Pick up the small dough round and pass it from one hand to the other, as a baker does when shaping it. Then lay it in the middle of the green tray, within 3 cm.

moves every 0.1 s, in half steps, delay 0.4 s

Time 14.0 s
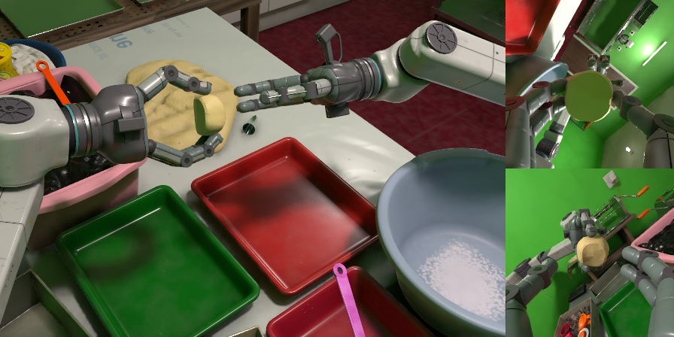C544 R506600394407495463467558574074t500454646i512545647m488545647e653615391 L485602384580528553489420559049t500533645i512467647m488468647e453591259

L475542482485496537500i500503500
R503496498 L478542483484498536500t500497500
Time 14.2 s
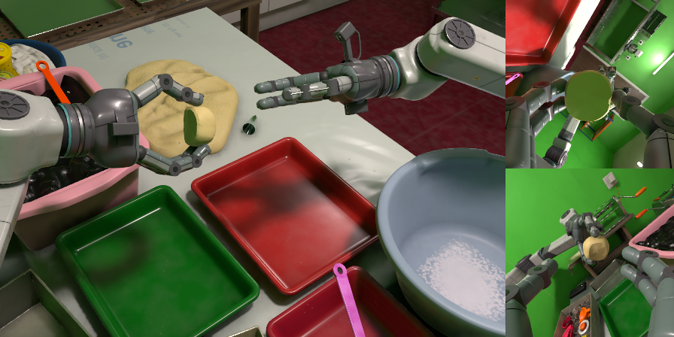C544 R512601396407495463467558574074t500454646i512545647m488545647e658615390 L482606382576539552497422562048t500533646i512467647m488468647e452588258

L481542484486498534500
L482546485484498536500
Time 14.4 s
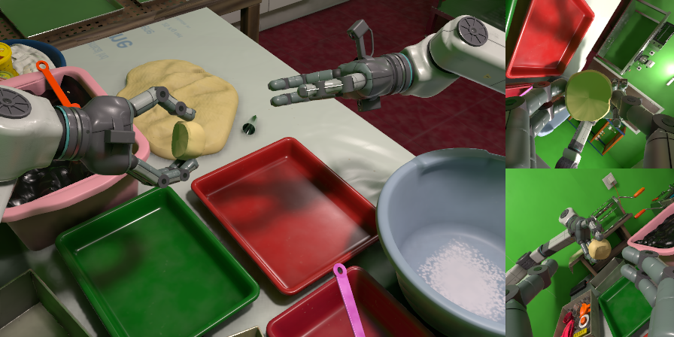C544 R517601398407495463467558574074t500454646i512545647m488545647e661617388 L478610381569551551506425566048t500533645i512468646m488468646e452585256

L485548488484498536500e512468519
L486548490484498536500m500502500e514468522
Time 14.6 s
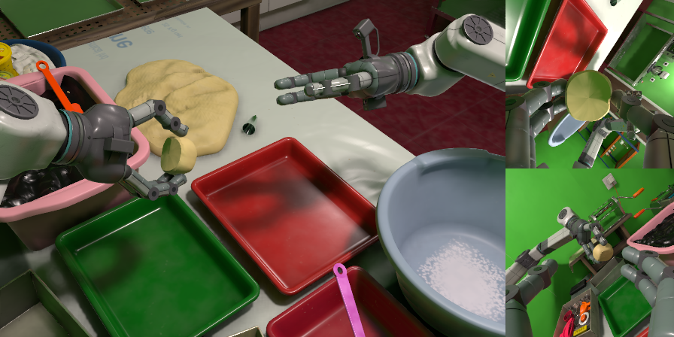C544 R518601399407495463467558574074t500454646i512545647m488545647e662617388 L475616379561562549515430570047t500533645i512468646m488468646e452582255

L488548491484498536500t500498500i500502500e515472528
L490548492484500536500t500499500m500501500e518474529
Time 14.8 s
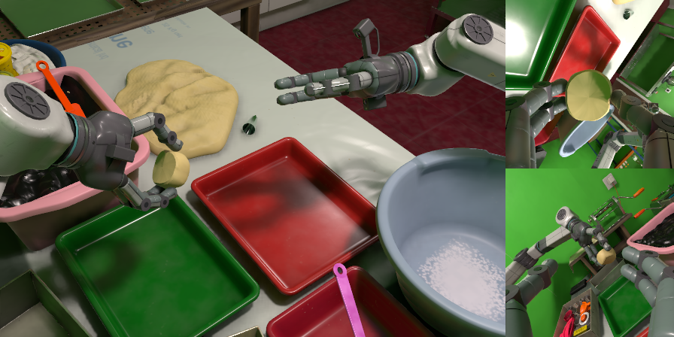C544 R518601399407495462467558574074t500454646i512545647m488545647e662617388 L472622377550573546524437574047t500532645i512468647m488469646e453578256

L493550493484500536500i500501500
L493550493483498534500
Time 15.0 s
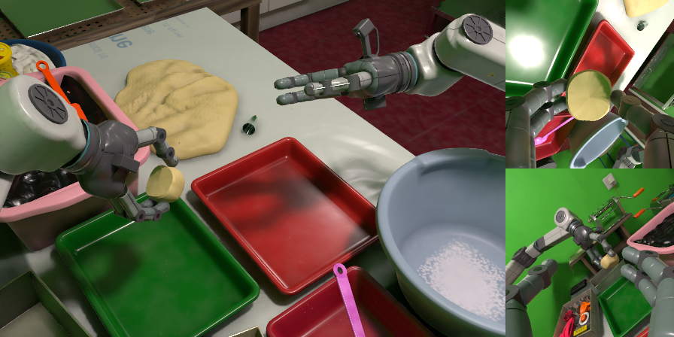C544 R518601399407495462467558574074t500454646i512545647m488545647e662617388 L471626376543580542530443577047t500532646i512468647m488469646e454576257

L496554493483498534500
L494552494482500535500e525492553
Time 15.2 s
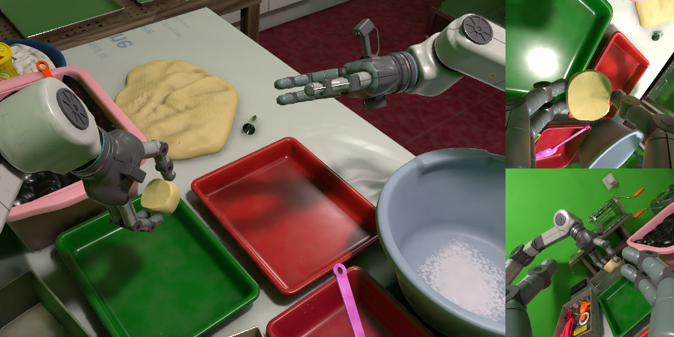C544 R518601399407495462467558574074t500454646i512545647m488545647e662618388 L469632375532587538536452580047t500532646i512468647m488468646e455572259

L497552495482500535500e524506554
L498554497482498532500e520522551
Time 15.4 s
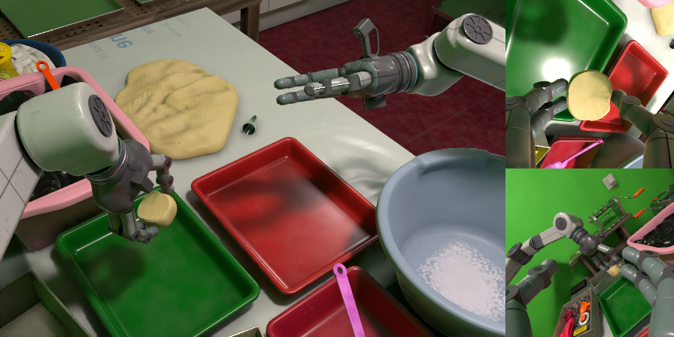C544 R518601399407495462467558574074t500454646i512545647m488545647e662617388 L468638375520592533542462582048t500533646i512468647m488468646e457569261

L498554497485500528500
L497560495488500522500t500499500
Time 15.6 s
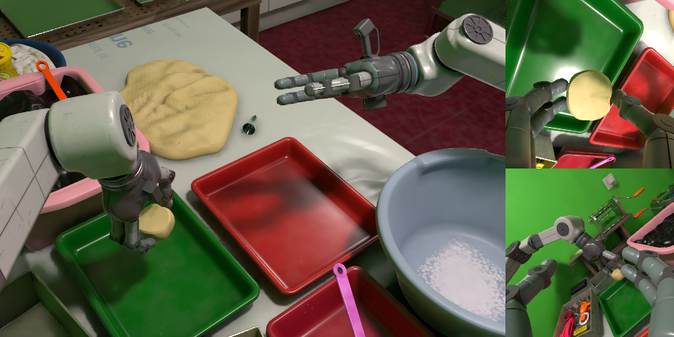C544 R518601399407495462467558574074t500454646i512545647m488545647e662617388 L467644374509596527545472585048t500533646i512468647m488468646e459567265

L498558497492500514500e509540534
L495550496
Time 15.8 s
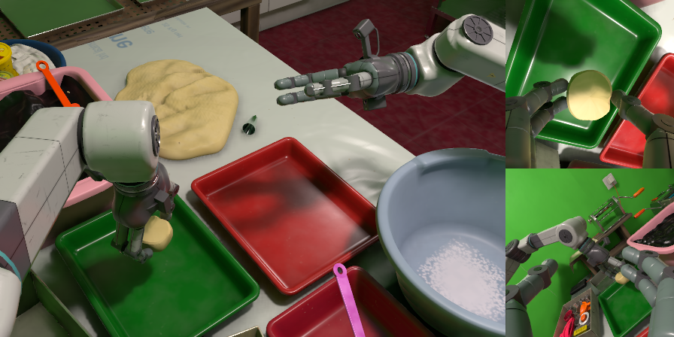C544 R518601399407495462467558574074t500454646i512545647m488545647e662618388 L466650374497598520548484586048t500533646i512468647m488468646e461567270

L496544493
L497526495501500502500
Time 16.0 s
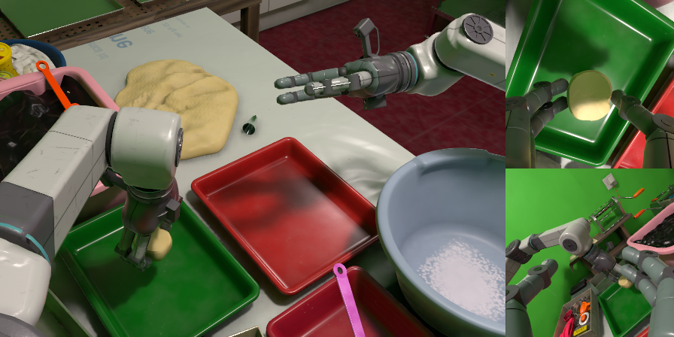C544 R518601399407495462467558574074t500454646i512545647m488545647e662618388 L465656373487598514549494587048t500533646i512468647m488468646e463569275

L501512497
hold
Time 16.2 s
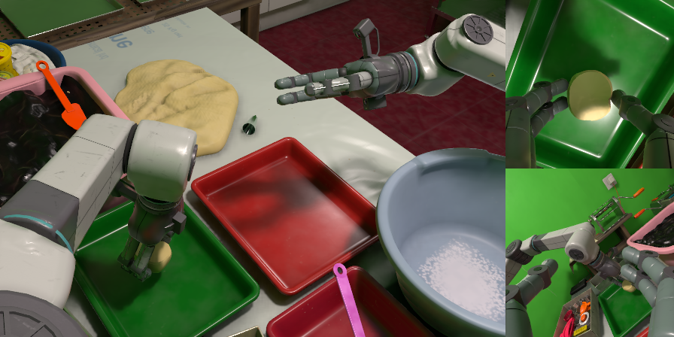C544 R519601399407495462467558574074t500454646i512545647m488545647e662617388 L465662373481598511549499587048t500533646i512468647m488468646e464572278

hold
hold
